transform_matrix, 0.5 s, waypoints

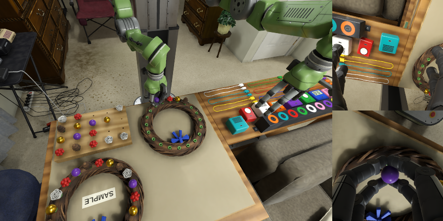R 402 -140 88, 0 0 -100, -43 90 0, 0, tips 19 -6 147, 18 6 147, -18 7 146, -18 -6 147. L 643 227 257, 0 0 -100, 19 -98 0, 126, tips 18 74 147, 18 -74 147, -18 -74 147, -18 74 147. Base. Camera 833 -258 627, -54 22 -81, 30 95 6
right matrix: -0.904 -0.428 0.000 0.402 -0.428 0.904 -0.001 -0.140 0.000 -0.001 -1.000 0.088; gripper: 0.000; thumb: 0.019 -0.006 0.147; index: 0.018 0.006 0.147; middle: -0.018 0.007 0.146; ring: -0.018 -0.006 0.147
left matrix: 0.982 0.191 -0.001 0.643 0.191 -0.982 0.004 0.227 0.000 -0.004 -1.000 0.257; gripper: 0.126; thumb: 0.018 0.074 0.147; index: 0.018 -0.074 0.147; middle: -0.018 -0.074 0.147; ring: -0.018 0.074 0.147
base: 0.000 0.000 0.000

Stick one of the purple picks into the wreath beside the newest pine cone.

right matrix: -0.904 -0.428 0.000 0.402 -0.428 0.904 -0.001 -0.140 0.000 0.000 -1.000 0.090; thumb: 0.019 -0.003 0.145; index: 0.018 0.001 0.145; middle: -0.018 0.002 0.145; ring: -0.018 -0.001 0.145
left matrix: 0.982 0.191 -0.001 0.643 0.191 -0.982 0.004 0.228 0.000 -0.004 -1.000 0.257
